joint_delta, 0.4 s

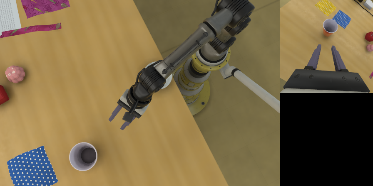R joints -15 4 11 86 1 42 162, 504 140 230, 56 17 -81, 48 -86 16, 36. Camera 475 240 1125, -9 -17 -98, -90 43 0

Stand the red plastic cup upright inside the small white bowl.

R466617518418485405546501
